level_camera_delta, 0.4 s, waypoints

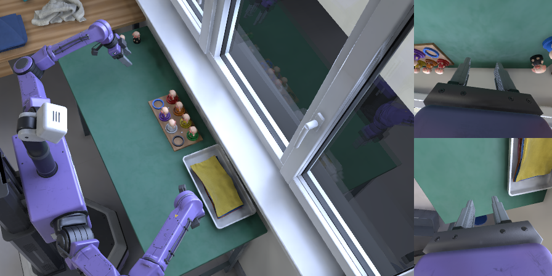R 109 1538 526, 12 99 7, 87 -14 47, 40. L -191 1561 1293, 50 86 7, -15 1 99, 55. Base. Camera 2410, 9 86 50, 99 -11 0

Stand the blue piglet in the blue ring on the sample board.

L427522655501528492500
